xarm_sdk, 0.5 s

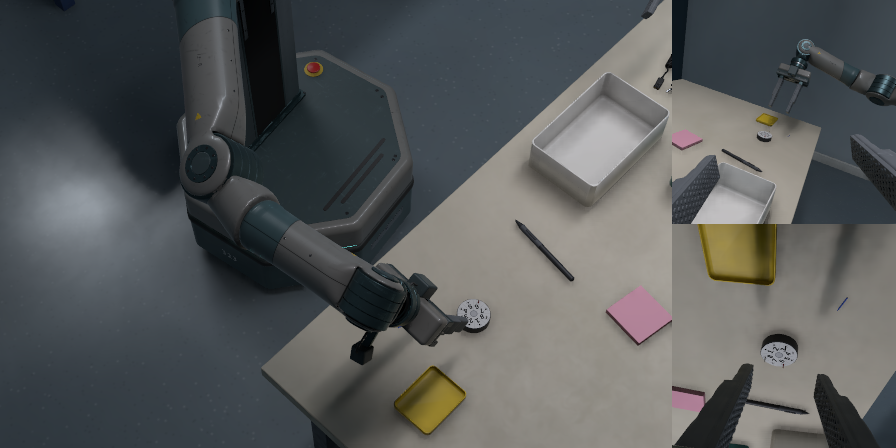R 707 -491 113, 13 55 -83, -97 22 0, 60. L 655 101 267, 8 -98 -19, -91 -14 39, 128. Camera 1076 -1206 1640, -33 42 -85, 81 58 -3
right.set_servo_cartesian([706.7, -491.0, 113.0, -179.8, 34.1, -102.8])
right.set_gripper_position(398)
left.set_servo_cartesian([654.8, 101.2, 267.4, 115.7, -64.6, -19.0])
left.set_gripper_position(850)

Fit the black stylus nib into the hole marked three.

right.set_servo_cartesian([705.8, -493.8, 119.0, -179.9, 34.1, -102.7])
left.set_servo_cartesian([654.9, 101.3, 267.4, 115.6, -64.7, -19.0])
